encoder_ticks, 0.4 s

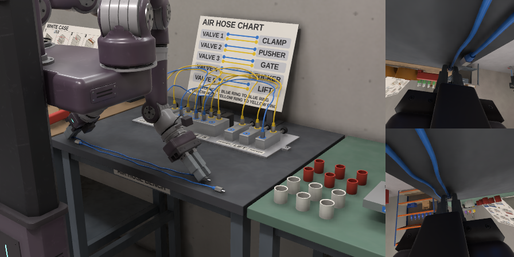R joints -29 53 70 67 -71 43 13, 264 -239 23, 1 -73 -68, 100 2 0, 13. L joints -9 84 15 111 -108 49 41, 257 321 22, -2 73 -68, -100 -2 1, 13. Torso joints 907. Base. Camera -730 -1020 621, 73 59 -34, 63 -78 -2
1716,2655,2841,2810,1238,2535,2200,13,1949,3004,2222,3312,817,2606,2510,13,907,0,0,2048

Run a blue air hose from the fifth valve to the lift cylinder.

1768,2423,2893,2958,1191,2485,2237,0,1909,2905,2175,3381,1014,2555,2388,0,907,0,0,2048
